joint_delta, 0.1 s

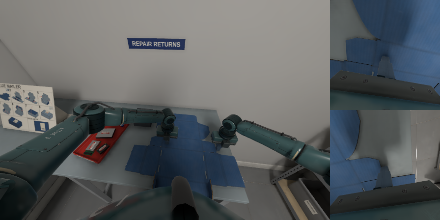R joints 57 43 -77 86 66 -79 43, 482 -248 12, 0 -1 -100, -1 -100 1, 0. L joints 73 14 -101 73 78 -71 62, 487 41 15, 1 0 -100, -2 -100 0, 0. Torso joints 501. Base. Head 7 40. Camera 113 9 579, 76 9 -64, 12 -99 0

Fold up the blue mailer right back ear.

R512505510521514483507501 L493499498495496511498501 B500500500
